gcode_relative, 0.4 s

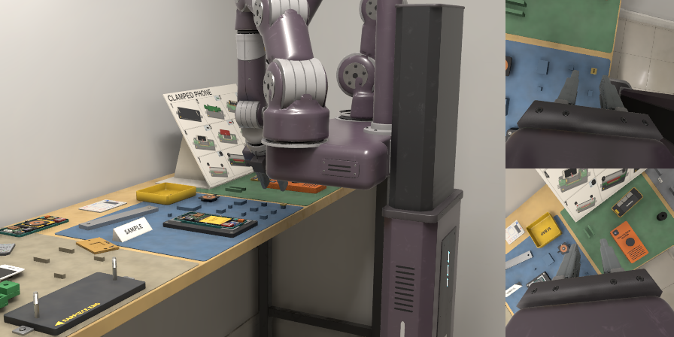R 369 -235 236, 48 -22 -85, -43 -90 -1, 39. L 257 -114 71, 1 -54 -84, -100 0 -1, 40. Base. Camera -515 1416 455, 47 -86 -20, -88 -48 0

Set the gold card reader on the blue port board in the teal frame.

T1 G91 G1 X-0.2 Y-0.5 Z0.0
T2 G91 G1 X-10.3 Y-31.7 Z-19.5
